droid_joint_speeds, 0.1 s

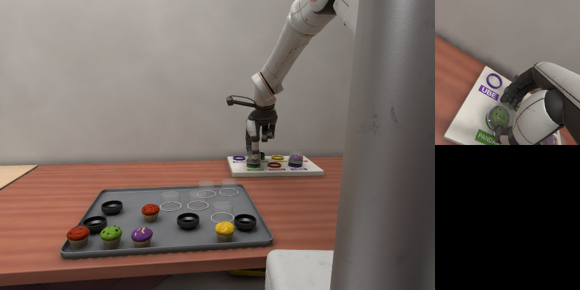R joints -11 45 75 -25 26 18, 843 142 871, 3 -1 -100, 100 0 3, 46, tips 22 32 177, 34 100 178, 9 99 178, -14 57 92, -30 56 83. Torso joints 491. Base. Camera -215 249 1143, 97 2 -22, 3 -100 0

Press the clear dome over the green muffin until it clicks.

[0.00, -0.03, -0.02, 0.02, 0.05, -0.04, 0.77, 0.000, 0.000, 0.000, 0.001, -0.018, 0.001, 0.000, 0.000, 0.000, 0.000, 0.000, -0.019, 0.002, 0.004, -0.017, -0.001, 0.000, 0.000, 0.00]
